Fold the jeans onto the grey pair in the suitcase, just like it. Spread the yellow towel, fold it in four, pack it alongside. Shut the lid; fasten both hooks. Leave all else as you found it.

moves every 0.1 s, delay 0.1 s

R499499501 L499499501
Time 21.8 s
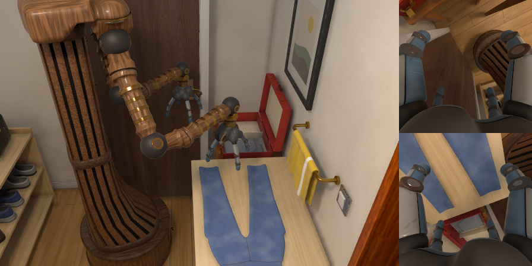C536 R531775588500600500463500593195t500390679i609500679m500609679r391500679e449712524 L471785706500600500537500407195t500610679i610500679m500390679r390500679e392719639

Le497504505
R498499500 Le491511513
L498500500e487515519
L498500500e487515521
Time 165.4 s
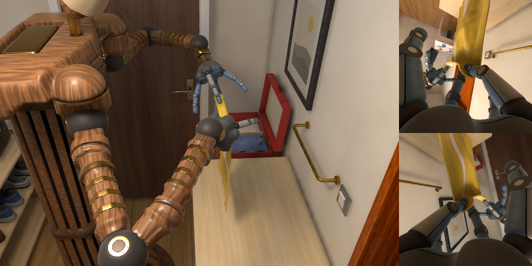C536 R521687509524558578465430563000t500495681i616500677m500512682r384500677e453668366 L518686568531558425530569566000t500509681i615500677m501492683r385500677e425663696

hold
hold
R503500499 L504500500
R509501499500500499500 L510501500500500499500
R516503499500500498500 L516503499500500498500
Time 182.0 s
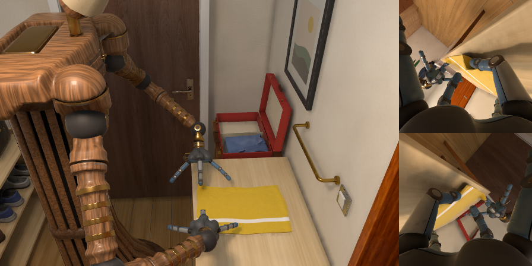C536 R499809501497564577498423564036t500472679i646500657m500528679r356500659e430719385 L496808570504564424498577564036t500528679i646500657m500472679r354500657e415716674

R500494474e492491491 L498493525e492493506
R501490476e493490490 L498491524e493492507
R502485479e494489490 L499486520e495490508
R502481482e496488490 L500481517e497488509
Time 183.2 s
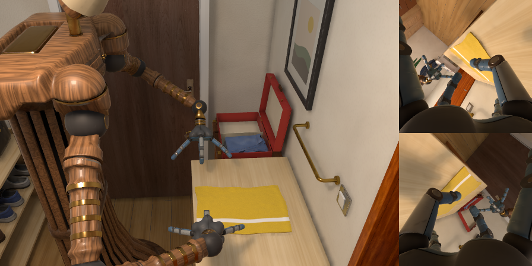C536 R503786482497564576498423564036t500472679i646500657m500528679r356500659e425704373 L498786589504565424498576565036t500528679i646500657m500472679r354500657e408701685

R500494500 L500494500e502500500
Le502500499
L499500500500500500500
R499500500
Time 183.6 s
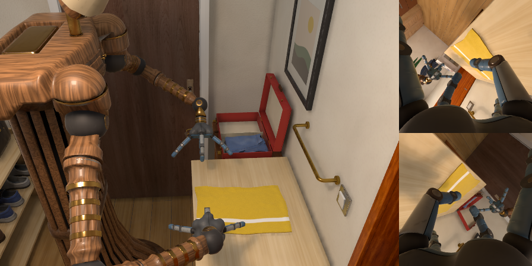C536 R503783482497564577498423564036t500472679i646500657m500528679r356500659e425703372 L499783590504564424498576564036t500528679i646500657m500472679r354500657e408699686

hold
L500498499
L501497497499500500500
L504495494498499499500
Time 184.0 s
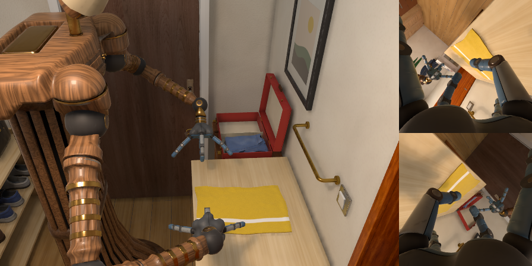C536 R503783482497564577498423564036t500472679i646500657m500528679r356500659e425703372 L499783589504565424498576564036t500528679i646500657m500472679r354500657e409699686

L507492491496498498500e504501499
L509489488495497498500e506499500
L512487486494496498500e507500500
L514484484493496497500e507502499
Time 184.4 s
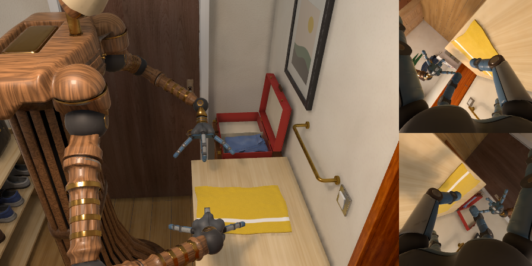C536 R503783482497564577498423564036t500472679i646500657m500528679r356500659e425703372 L502780586507560421497580560036t500528679i646500657m500472679r354500657e410699685

L517482483492495496500e507502499
L520480481491493496500e508502498
L521478481491492496500e509502498
L523476481490491497500e509502498
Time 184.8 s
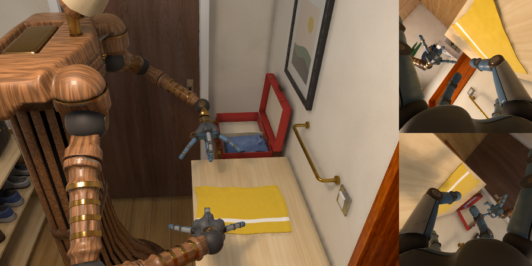C536 R503783482497564577498423564036t500472679i646500657m500528679r356500659e425703372 L510772578516550415497586550036t500528679i646500657m500472679r354500657e414700685

L526475481489490497500e510503497
L528474482490489497500e511503496
L529474484490488498500e511503496
L530475486490487499500e512503496
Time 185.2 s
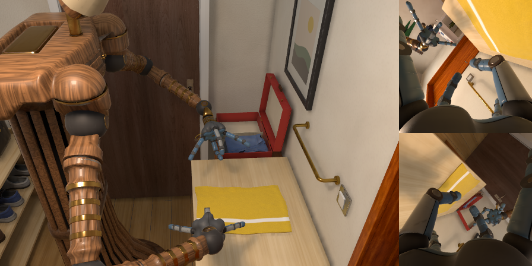C536 R503783482497564577498423564036t500472679i646500657m500528679r356500659e425703372 L523761569530537412494593537036t500528679i646500657m500472679r354500657e419699685

L531478489490486500500e512504496
L531481491491485501500e513504495
L530485493492484503500e513504495
L529489495493484504500e514504494
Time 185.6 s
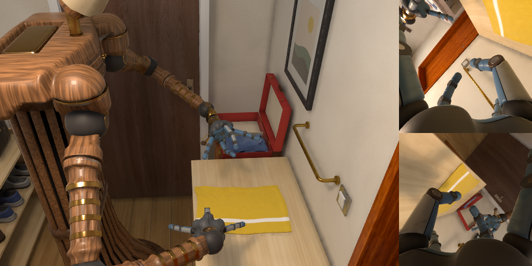C536 R503783482497564577498423564036t500472679i646500657m500528679r356500659e425703372 L538751564547525415487597522036t500528679i646500657m500472679r354500657e426699683

L528494497494483506500e515504494
L525500498496483508500
L521506499498484510500
L517512500499485511500e516504492
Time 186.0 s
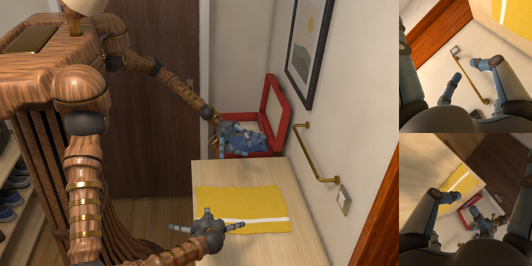C536 R503783482497564577498423564036t500472679i646500657m500528679r356500659e425703372 L551748563564524427474596509036t500528679i646500657m500472679r354500657e433700681

L511518500500486513500e515506491
L505523499502487515500e516504491
L502526500505488515500e517505490
L501526503509489513500e514508489
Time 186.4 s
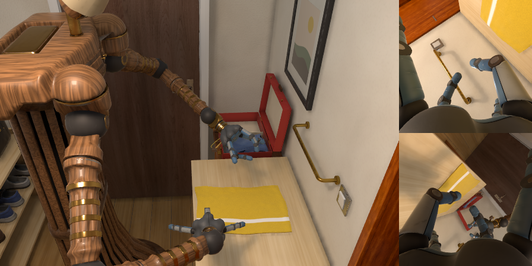C536 R503783482497564577498423564036t500472679i646500657m500528679r356500659e425703372 L557757563572538441454589501036t500528679i646500657m500472679r354500657e439701678

L501524507512490510500e511512487
L499522508513492509500e508515486
L495522508513494510500e507516486
L492521509513496511500e507515486
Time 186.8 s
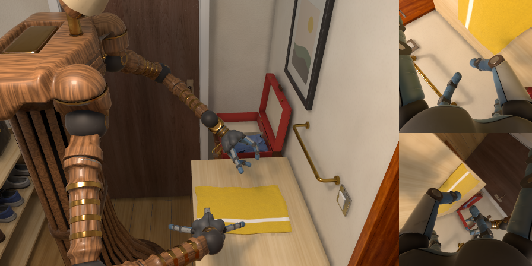C536 R503783482497564577498423564036t500472679i646500657m500528679r356500659e425703372 L558769566571558460439579507036t500528679i646500657m500472679r354500657e443706673

L489518510512496513500e507512487
L487513512509495514500e509507490
L485509514507494515500e510502493
L483505515507494516500e511501494
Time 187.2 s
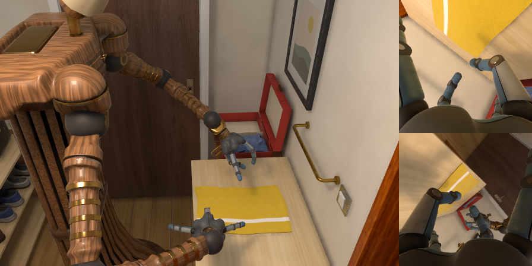C536 R503783482497564577498423564036t500472679i646500657m500528679r356500659e425703372 L553778571560576475425565515036t500528679i646500657m500472679r354500657e445711668

L481502514506494516500e511500494
L480501512505495515500e511499494
L479499511505497515500e511498495
L479497510505498514500e511499495
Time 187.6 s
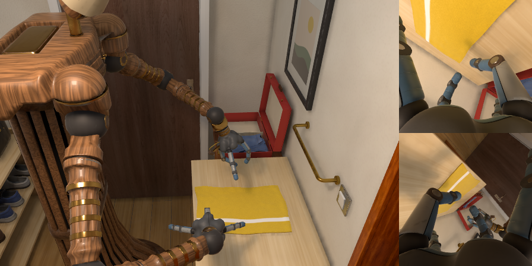C536 R503783482497564577498423564036t500472679i646500657m500528679r356500659e425703372 L545780577542589486411544513036t500528679i646500657m500472679r354500657e447712667

L479496508505499514500e510499495
L479495507504499513500e510499495
L480494507504499512500e509499496
L481494506504500511500e508499496
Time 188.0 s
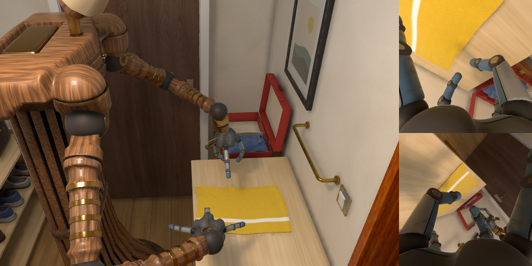C536 R503783482497564577498423564036t500472679i646500657m500528679r356500659e425703372 L534779581523597493404524514036t500528679i646500657m500472679r354500657e450712665

L483493505503501510500e507499496
L485493505503501508500e507499496
L487494504502500507500e506499497
L489495504502500506500e506499497
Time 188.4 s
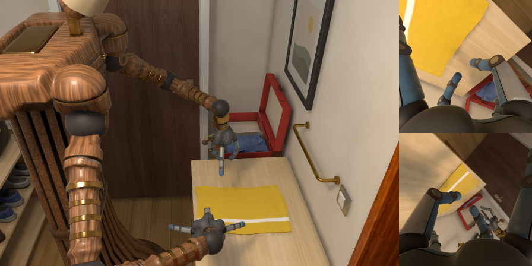C536 R503783482497564577498423564036t500472679i646500657m500528679r356500659e425703372 L526777583509600498402509516036t500528679i646500657m500472679r354500657e452712664

L491496503502501505500e505500497
L493496502501501504500
L495497502500500503500
L497498501
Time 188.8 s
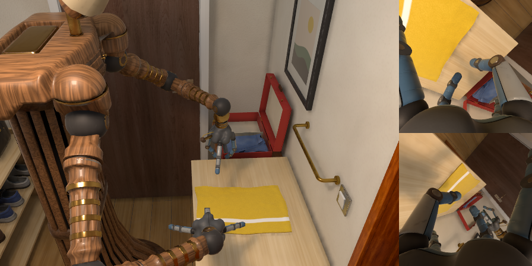C536 R503783482497564577498423564036t500472679i646500657m500528679r356500659e425703372 L522775584501600500401501517036t500528679i646500657m500472679r354500657e453712663

hold
hold
L499500501
hold
hold
hold
L499499501
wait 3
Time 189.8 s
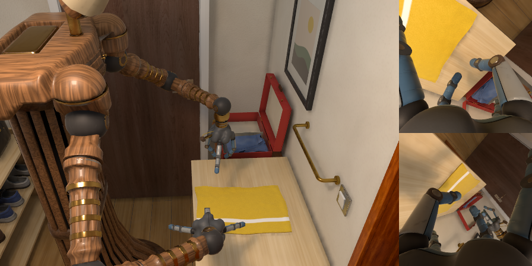C536 R503783482497564577498423564036t500472679i646500657m500528679r356500659e425703372 L521774584500600500401500516036t500528679i646500657m500472679r354500657e453711663

R500499502
R501498504501501499500
R503496506502502499500e503501501
R505494510503502499500e505501501
R507492513504503499500e506503503
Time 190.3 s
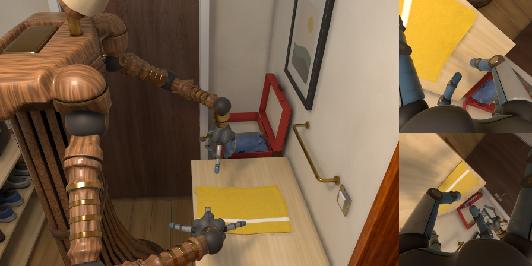C536 R504782483498563578498422563036t500472679i646500657m500528679r356500659e425703372 L521774584500600500401500516036t500528679i646500657m500472679r354500657e453711663

R510490516505504498500e505505504 L499500501
R512488518506505497500e505505504
R514486521508506497500e506506505
R516484522509507498500e506508506
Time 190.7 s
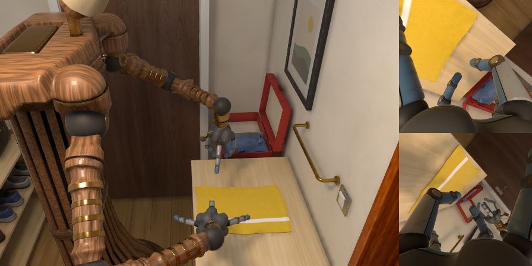C536 R509778490504557582499418557036t500472679i646500657m500528679r356500659e427704373 L521775585500600500401500516036t500528679i646500657m500472679r354500657e453711663

R518483523509508498500e506509507
R520481524510509498500e506509507
R522480524510510498500e507509508
R524479523511512498500e507510509
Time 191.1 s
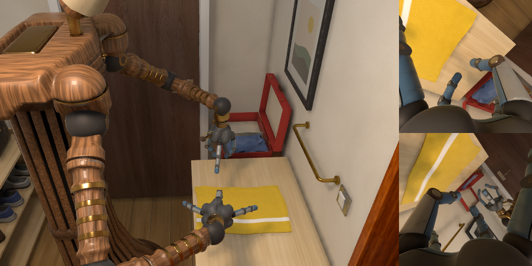C536 R518770500515545588503411545036t500472679i646500657m500528679r356500659e430707375 L521774585500600500401500516036t500528679i646500657m500472679r354500657e453711663

R525478522511513498500e506511509
R525478521511514499500e507512510
R526478519512514500500e507512511
R527480516512515501500e507513512
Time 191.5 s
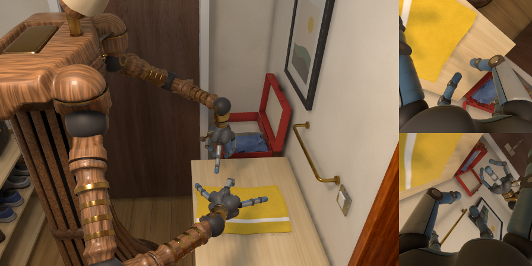C536 R530760510533530590508405529036t500472679i646500657m500528679r356500659e434710379 L521775585500600500401500516036t500528679i646500657m500472679r354500657e453712663

R528482514511516502500
R527485512510517503500
R526488509509518504500
R525492506509518506500
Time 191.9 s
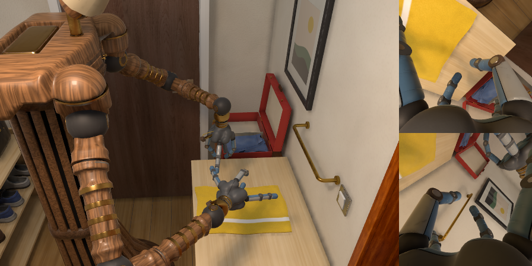C536 R544752516552517584516402510036t500472679i646500657m500528679r356500659e437715384 L521775585500600500401500516036t500528679i646500657m500472679r354500657e453712664

R523497504508519507500e508513515
R521503502507519509500e506515517
R517509500506518510500e507514517
R513514499504518511500e508513516
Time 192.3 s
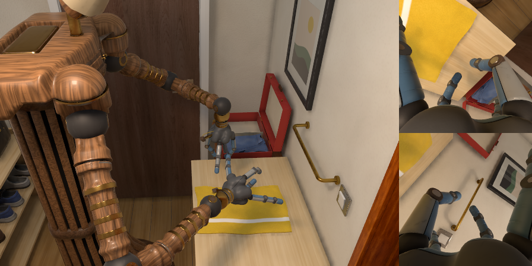C536 R556751518571515569528404492036t500472679i646500657m500528679r356500659e441720390 L521775585500600500401500516036t500528679i646500657m500472679r354500657e453711663

R509519498502518513500e509513516
R505523497501517515500e509511516
R501525495500516515500
R498526491499516516500
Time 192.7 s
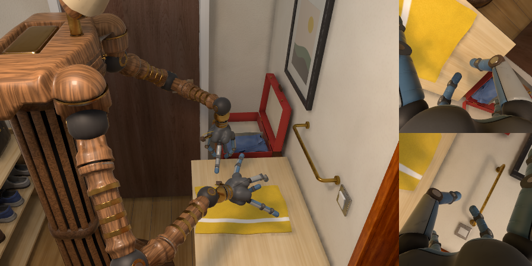C536 R561760516582527550542412479036t500472679i646500657m500528679r356500659e444725396 L521775585500600500401500516036t500528679i646500657m500472679r354500657e453712664

R497525487497515517500e511506512
R496522482495514518500e512503510
R495520479495513519500e513500508
R492518478494512519500e514499507
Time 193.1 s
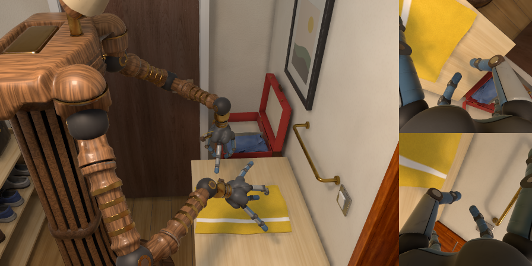C536 R561772510582550530557423471036t500472679i646500657m500528679r356500659e447728401 L521775585500600500401500516036t500528679i646500657m500472679r354500657e453712663

R488516479494510519500e514498506
R484513480494508520500e514497505
R480510483493506521500e514497506
R476507486493504520500e514497506
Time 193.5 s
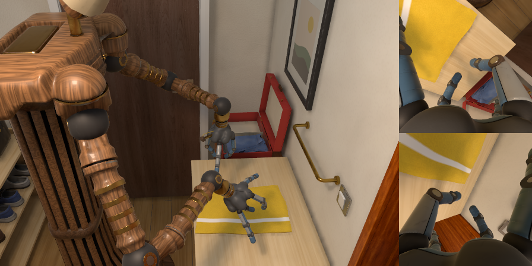C536 R555780500567573513572440466036t500472679i646500657m500528679r356500659e452727403 L521775585500600500401500516036t500528679i646500657m500472679r354500657e453711663

R475504489494502519500e514497505
R476502490495500518500e514496504
R477499491495499517500e514495504
R479496492496498516500
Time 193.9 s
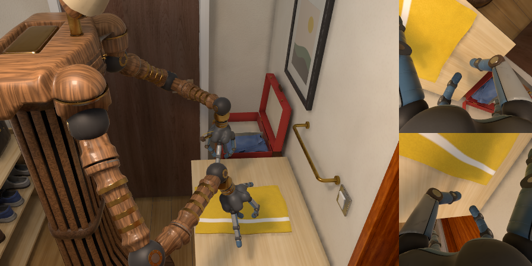C536 R544783494544590504586460468036t500472679i646500657m500528679r356500659e456726404 L521775585500600500401500516036t500528679i646500657m500472679r354500657e453712664

R481494494497498515500
R483492495497497513500
R485491496498496512500
R487491496499496511500
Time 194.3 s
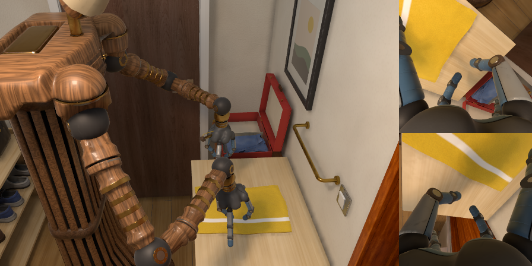C536 R535781492523597501594478474036t500472679i646500657m500528679r356500659e461723404 L521775585500600500401500516036t500528679i646500657m500472679r354500657e453711664

R489491497499497510500
R490491497499497508500
R491492498499497507500
R492492499499497506500
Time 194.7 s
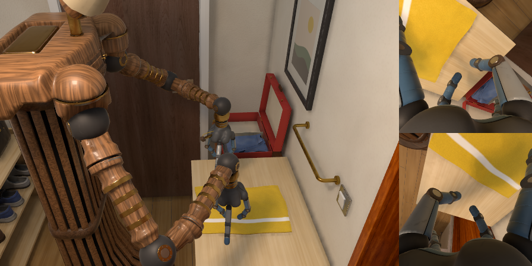C536 R529778490509600500597491479036t500472679i646500657m500528679r356500659e464721404 L521775585500600500401500516036t500528679i646500657m500472679r354500657e453711664

R493493499500498505500
R494495499500498504500
R496496499500499503500
hold
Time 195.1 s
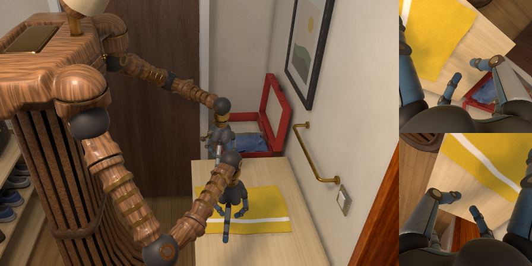C536 R526775490502600500599499483036t500472679i646500657m500528679r356500659e466720405 L521775585500600500401500516036t500528679i646500657m500472679r354500657e453711664

hold
hold
R498501500 L499501500
R498506500e503505500 L499506500e503507499
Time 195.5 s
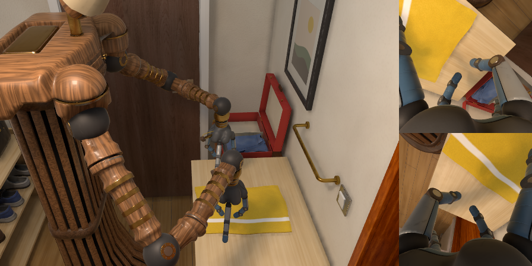C536 R526775490500600500599500483036t500472679i646500657m500528679r356500659e467720405 L521775585500600500401500516036t500528679i646500657m500472679r354500657e453711664

R499514500e504513500 L499514500e503515499
R499521500e502520501 L499521500e502521498
R499525499e500522502 L499525500e501523497
R499524499e500522502 L499524500e501522498
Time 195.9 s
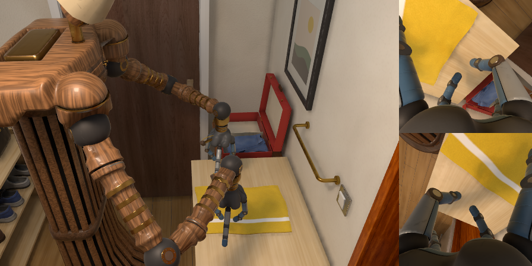C536 R525782490500600500599500483036t500472679i646500657m500528679r356500659e467725405 L521782585500600500401500516036t500528679i646500657m500472679r354500657e453717663

R499522500e501521502 L499521500e502521498
R499520500e502520501 L499520500e502520498
R499518500e502519501 L499519499e503520499
R499515500e503518501 L499515500e503519499
